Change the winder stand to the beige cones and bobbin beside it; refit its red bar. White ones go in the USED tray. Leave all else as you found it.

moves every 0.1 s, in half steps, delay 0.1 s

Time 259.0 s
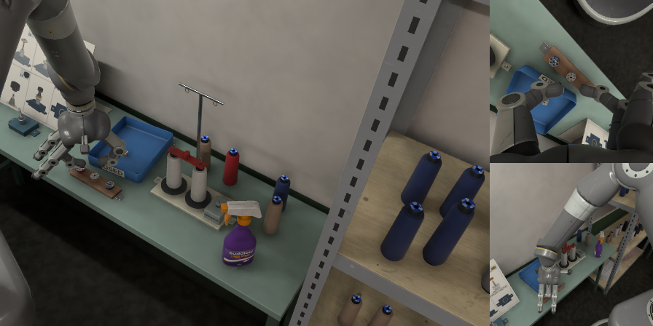C544 R430722464502600500402502482028t500473658i530622659m500524660r470624657e431572405

R499536498
R499534498
R502528499
R502520499
R500510500
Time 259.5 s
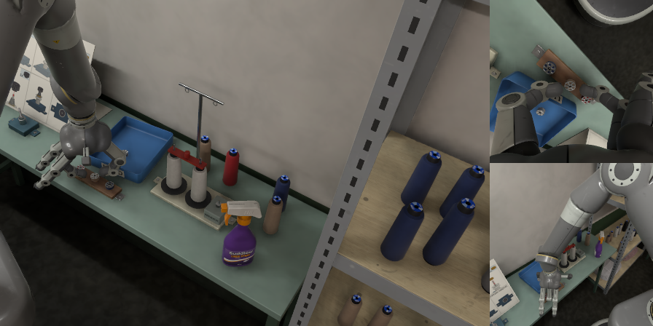C544 R430730463502600500402502482028t500473658i530622659m500524660r470624657e431577410

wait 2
R500500500
Rt500503500i500502498m500496500
Rt500504500m500495500
Rt500504499m500495500
Rt500504499i500503497m500495500
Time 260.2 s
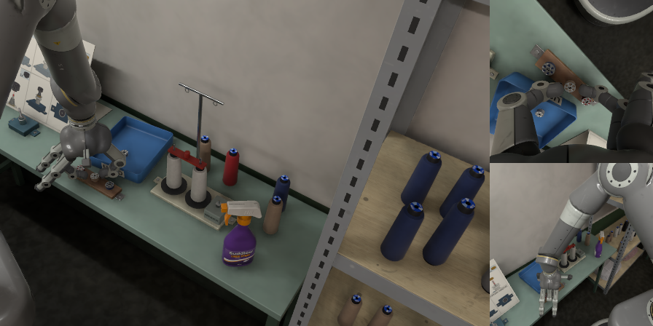C544 R430731463502600500402502482023t500475658i530621660m500522660r470624657e432578411

Rt500503500m500495500
Rt500503500m500495500
Rt500504500m500495500
Rt500499500m500495500
Rt500502498i500503497m500495497r500498502
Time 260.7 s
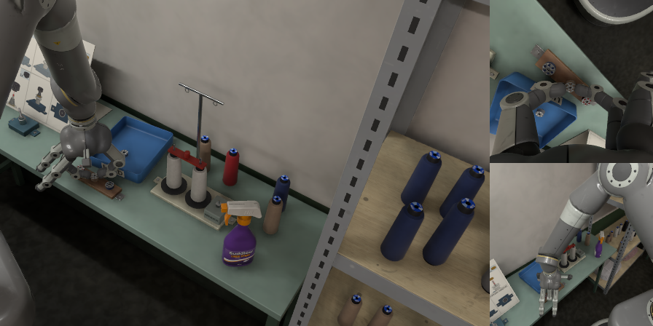C544 R430731463502600500402502482013t500479659i530621661m500515661r470624657e432578411

Ri500501499r500495504
Rt500505498i500499500m500495498r500494505
Rt500505498m500495498r500494505
Rt500506498i500499500m500494498r500495504
Ri500501499m500493497r500493505
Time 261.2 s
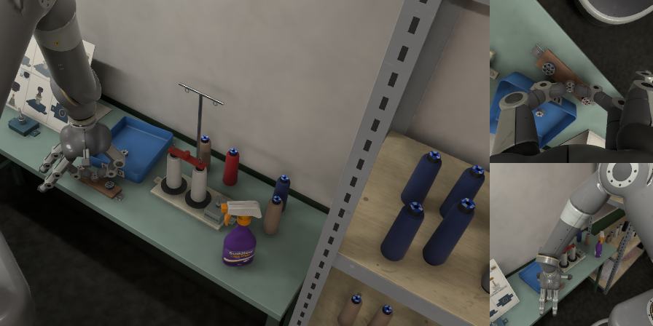C544 R430731463502600500402502482012t500479658i530615665m500514660r470618662e431577411

Rt500506497i500502498m500492496r500493505
R500500500i500502498m500491496r500493505
R500488500t500507496i500502498m500490495r500494504
R500474500i500503498r500494504
R502458499t500508496i500503498m500489494r500495503
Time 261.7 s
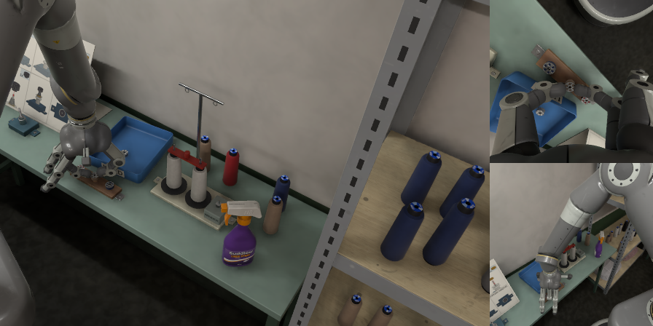C544 R430729463502600500402502482012t500479658i530609669m500514660r470608669e431577411

R505450497m500488494r500495503
R520458487500498500500t500509495i500500499m500487493r500495502
R537472476i500498501r500495502
R560480464500496500500t500510495i500497502m500486492r500495502
R578484455500494500500i500492505m500485492r500496502
